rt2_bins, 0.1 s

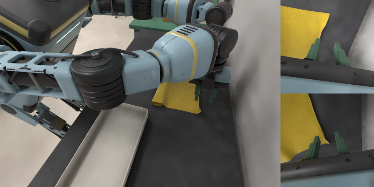R 680 -97 49, 13 -3 -99, 97 -20 13, 37. L 718 91 49, 13 -4 -99, 97 -20 14, 35. Camera 522 -499 444, -11 69 -71, 98 17 1

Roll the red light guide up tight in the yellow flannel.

0 118 131 134 129 131 128 162 118 129 134 128 130 128 163
